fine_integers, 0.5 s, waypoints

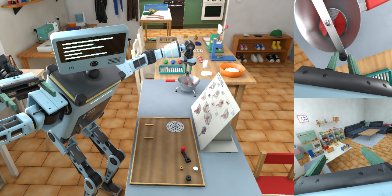R 340 -418 492, 98 -13 -17, -12 -99 9, 110. L 345 776 120, 0 0 -100, -99 11 0, 30. Base. Camera 941 -700 823, -48 71 -51, 84 54 -3
34031,-41787,49241,22959,-459,19278,11000,34507,77561,12049,20969,-23389,32,2994,0,0,0

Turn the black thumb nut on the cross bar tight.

34031,-41787,49241,22959,-459,19278,11000,34451,77560,12115,30107,-8967,13,2994,-22,5,2
